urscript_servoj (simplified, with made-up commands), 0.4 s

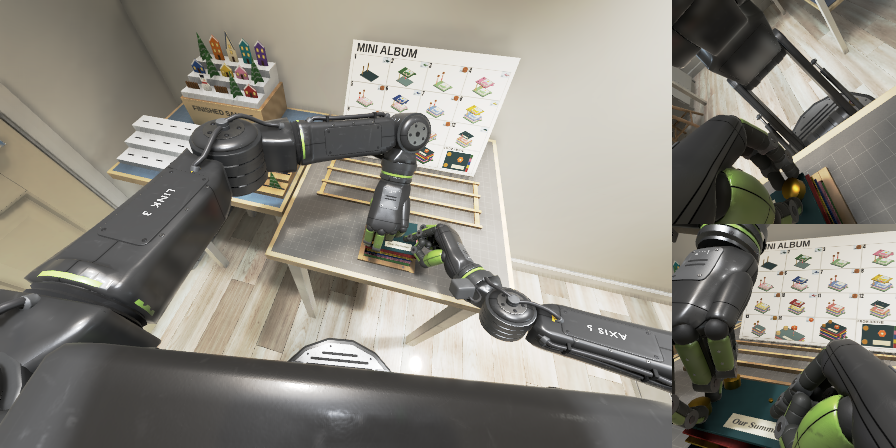R joints 28 70 -78 136 -39 -43 138, 378 -135 63, 38 65 -66, 91 -17 37, 0, tips 21 44 80, 17 50 125, 6 44 74, -10 40 66, -22 39 60. L joints 82 -4 -93 65 116 -103 -119, 377 -57 75, 0 -1 -100, 98 -18 1, 13, tips 13 -33 124, 24 -63 125, 6 -60 124, -10 -41 57, -22 -41 51. Torso joints 391. Base. Head 5 57. Camera 92 3 547, 55 5 -84, 9 -100 0
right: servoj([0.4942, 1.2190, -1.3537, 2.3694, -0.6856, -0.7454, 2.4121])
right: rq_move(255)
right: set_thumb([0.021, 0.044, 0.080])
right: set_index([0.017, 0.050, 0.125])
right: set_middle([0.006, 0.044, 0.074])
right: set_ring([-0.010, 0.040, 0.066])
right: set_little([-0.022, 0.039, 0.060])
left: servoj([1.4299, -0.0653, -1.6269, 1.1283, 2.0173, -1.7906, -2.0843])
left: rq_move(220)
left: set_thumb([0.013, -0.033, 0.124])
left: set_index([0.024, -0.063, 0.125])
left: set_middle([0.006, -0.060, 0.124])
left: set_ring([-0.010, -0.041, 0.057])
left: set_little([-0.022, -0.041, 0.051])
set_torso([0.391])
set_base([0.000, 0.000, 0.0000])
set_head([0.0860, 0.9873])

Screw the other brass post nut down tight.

right: servoj([0.4966, 1.2162, -1.3561, 2.3658, -0.6762, -0.7462, 2.4058])
right: set_index([0.016, 0.055, 0.126])
left: servoj([1.4481, -0.1612, -1.6664, 1.0881, 1.9161, -1.9421, -2.4127])
left: rq_move(198)
left: set_thumb([0.014, -0.030, 0.124])
left: set_index([0.024, -0.068, 0.125])
left: set_middle([0.006, -0.064, 0.124])
left: set_ring([-0.011, -0.042, 0.056])
left: set_little([-0.021, -0.040, 0.052])
set_base([0.000, 0.000, 0.0003])
